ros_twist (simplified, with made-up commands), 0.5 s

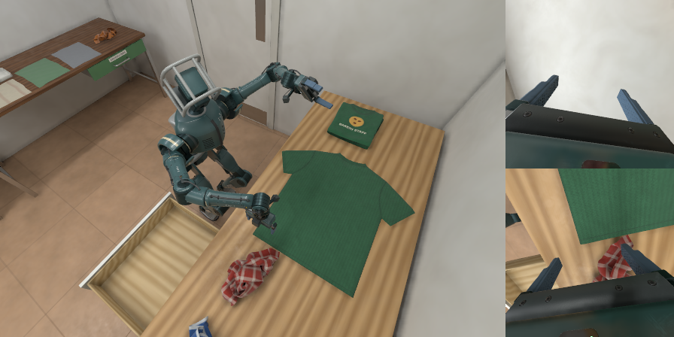R 587 -273 940, 0 0 -100, 100 0 0, 110. L 608 147 1338, 91 -39 17, 35 46 -82, 110. Base. Camera 790 -587 1902, -34 46 -82, 84 55 -4

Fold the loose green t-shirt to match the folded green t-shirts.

right_twist: {linear: {x: 0.000, y: 0.000, z: 0.000}, angular: {x: 0.00, y: 0.00, z: 0.00}}
right_gripper: {position: 0.110}
left_twist: {linear: {x: -0.012, y: 0.025, z: -0.387}, angular: {x: -0.49, y: 1.59, z: 0.44}}
left_gripper: {position: 0.110}
cmd_vel: {linear: {x: 0.000, y: 0.000}, angular: {z: 0.000}}
